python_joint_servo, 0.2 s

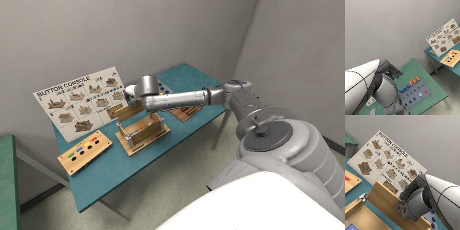R joints 41 55 -55 114 23 -63 63, 679 -226 995, 18 1 -98, 97 13 18, 1, tips 18 45 132, 24 63 135, 5 61 133, -11 43 72. L joints -13 88 69 123 102 -105 30, 367 531 1380, 0 0 -100, -100 0 0, 104, tips 9 10 133, 25 -112 135, 7 -113 135, -11 -113 131. Torso joints 814. Base. Head -38 47. Camera 117 -48 1513, 53 -42 -73, -62 -79 0
right.servo_j([0.717, 0.966, -0.957, 1.989, 0.404, -1.101, 1.107])
right.gripper.move(0.001)
right.move_thumb(0.018, 0.045, 0.132)
right.move_index(0.024, 0.063, 0.135)
right.move_middle(0.005, 0.061, 0.133)
right.move_ring(-0.011, 0.043, 0.072)
left.servo_j([-0.234, 1.531, 1.199, 2.148, 1.777, -1.832, 0.528])
left.gripper.move(0.104)
left.move_thumb(0.009, 0.010, 0.133)
left.move_index(0.025, -0.112, 0.135)
left.move_middle(0.007, -0.113, 0.135)
left.move_ring(-0.011, -0.113, 0.131)
torso.move(0.814)
base.move(0.000, 0.000, 0.000)
head.move(-0.665, 0.821)

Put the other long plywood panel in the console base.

right.servo_j([0.711, 0.958, -0.959, 1.983, 0.392, -1.096, 1.110])
right.gripper.move(0.000)
right.move_thumb(0.020, 0.057, 0.127)
right.move_index(0.023, 0.056, 0.132)
right.move_middle(0.005, 0.056, 0.131)
head.move(-0.662, 0.821)
